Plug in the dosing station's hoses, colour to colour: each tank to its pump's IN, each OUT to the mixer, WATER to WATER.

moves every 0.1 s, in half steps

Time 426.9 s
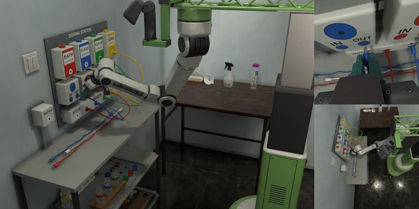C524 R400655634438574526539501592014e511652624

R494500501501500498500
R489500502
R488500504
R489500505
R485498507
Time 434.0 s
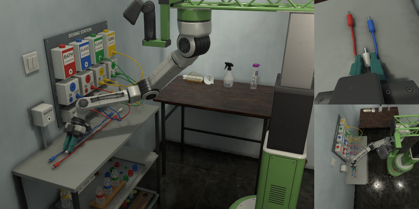C524 R387705579471574440410500544019e487641622

hold
R500500500500500500481
hold
hold
hold
hold
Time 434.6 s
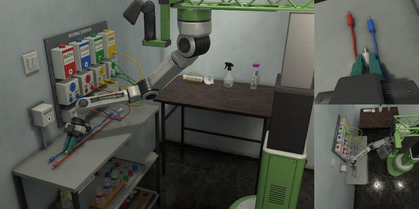C524 R387705579471574440410500544014e487641622

hold
hold
hold
R510478503
R519450504499502502500
R517420500495508504500e538508529
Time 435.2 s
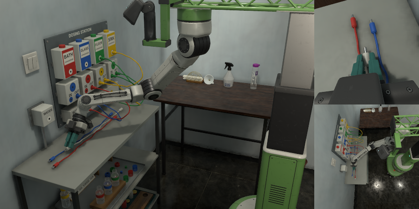C524 R389698579469574440411500546013e491643624

R509400491492512504500
R500388483488516506500
R493384478484518508500
R489384477484520508500
R488384479486520510500e507502505
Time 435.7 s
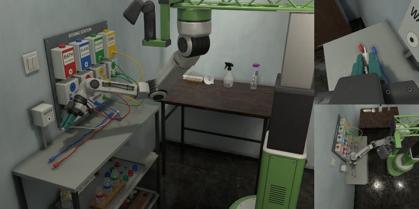C524 R388668574454564438420500560013e498645627

R487384476486520512500e502500504
R488382479486520512500
R489384477486518512500
R488384479486518512500
R488384479488520514500
